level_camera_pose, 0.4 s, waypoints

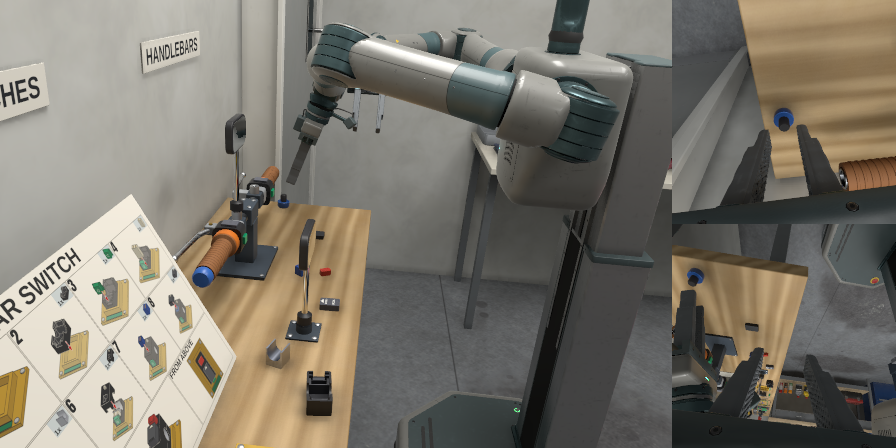R 102 336 1482, -7 70 -71, 100 0 -9, 49. L -86 465 1413, -33 94 2, -6 0 -100, 32. Base. Camera 553, 2 39 92, 100 -6 0
R525584621493570429600500491049 L478616603467594502494500400032 B500500500

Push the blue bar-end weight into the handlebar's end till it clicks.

R526584620 L473630604466594503490500400032
